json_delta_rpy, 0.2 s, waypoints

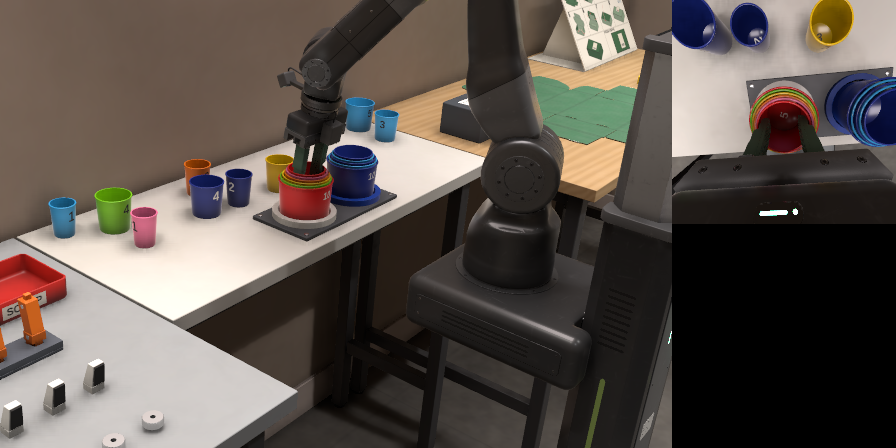R 432 69 890, 16 0 -99, 0 -100 0, 37. Base. Camera -489 1200 1478, 54 -72 -42, -78 -62 6

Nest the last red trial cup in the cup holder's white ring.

{"arm": {"position": {"x": -0.2, "y": -0.2, "z": -0.2}, "rotation": {"roll": 0.1, "pitch": 0.0, "yaw": 0.0}, "grip": 0.31}, "base": {"forward": 0.1, "left": 0.0, "turn_left": 0.0}}
